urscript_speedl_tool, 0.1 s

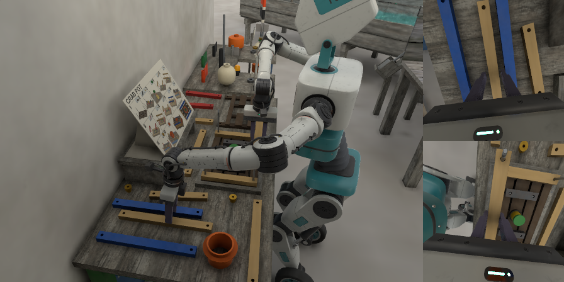R 190 762 1059, 0 100 0, -98 0 19, 31. L -152 848 741, -12 99 2, 19 0 98, 43. Base. Camera 900, 0 58 81, 100 1 0

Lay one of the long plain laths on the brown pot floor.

speedl(in_tool([0.011, 0.000, 0.195, 0.00, 0.00, 0.00]), a=5) # right
rq_move(221) # right
speedl(in_tool([-0.015, -0.007, 0.089, -0.04, 0.07, 0.00]), a=5) # left
rq_move(169) # left
set_base([0.000, 0.000, 0.00])
